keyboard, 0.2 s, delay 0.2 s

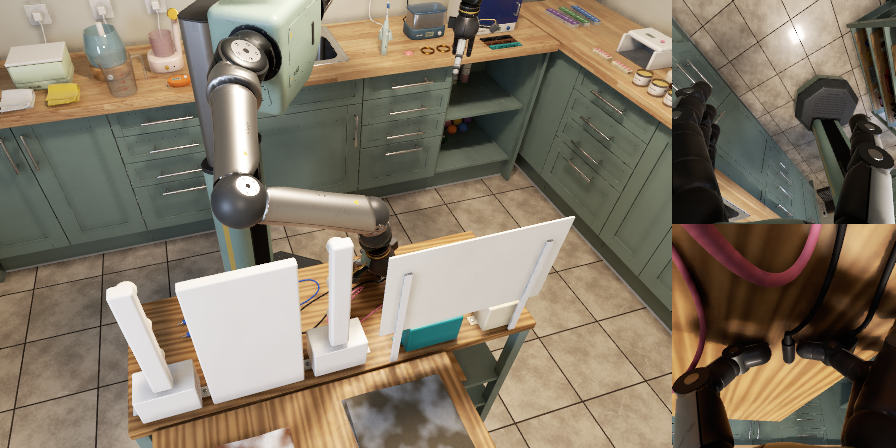R 136 991 815, 19 96 19, -67 -1 75, 21, tips 0 -21 129, 23 101 130, 0 19 131, -23 100 131. L 399 718 1490, 0 100 0, -30 0 -95, 126, tips 0 76 145, 23 -74 147, 0 -74 147, -23 -74 147. Base. Camera 994, 1 70 72, 100 -1 0

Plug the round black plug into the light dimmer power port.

R> x13 thumb 0 1 0 middle 0 -4 0
